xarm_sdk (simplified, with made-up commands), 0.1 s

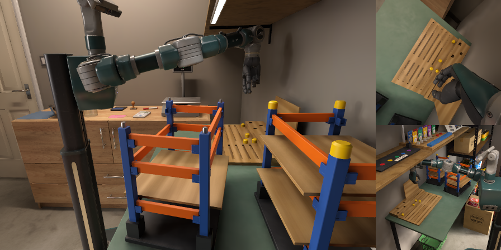R 665 -179 268, -25 -63 -74, 29 68 -67, 13, tips 15 32 125, 24 61 125, 7 61 126, -10 40 66, -22 39 59. Base. Camera 205 -977 400, 22 92 -31, 97 -24 -2
arm.set_servo_cartesian([664.7, -179.4, 268.4, -137.6, 1.0, 157.6])
arm.set_gripper_position(118)
arm.move_thumb(15.2, 32.4, 124.6)
arm.move_index(23.6, 60.9, 125.4)
arm.move_middle(6.5, 60.6, 125.6)
arm.move_ring(-10.0, 39.9, 65.7)
arm.move_little(-21.7, 39.1, 59.3)
base.move(0.0, 0.0, 0.0)

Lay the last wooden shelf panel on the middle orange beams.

arm.set_servo_cartesian([669.0, -186.9, 265.1, -141.9, 0.9, 149.0])
arm.set_gripper_position(114)
arm.move_thumb(15.3, 32.4, 124.7)
arm.move_index(23.6, 60.0, 125.4)
arm.move_ring(-10.0, 39.9, 65.9)
arm.move_little(-21.3, 39.2, 58.6)
